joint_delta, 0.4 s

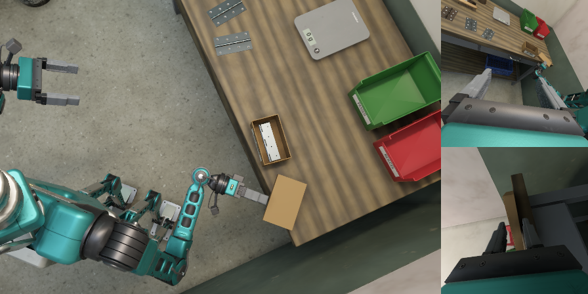R joints -18 18 3 111 -70 -93 -2, 276 -516 11, 1 -100 -3, 0 3 -100, 35. L joints 42 29 -13 138 -102 91 28, 366 64 271, 35 -79 -50, -78 -54 32, 94. Torso joints 237. Camera 228 -395 1106, 14 6 -99, 36 -93 0

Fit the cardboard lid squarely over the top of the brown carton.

R501504507496506505500500
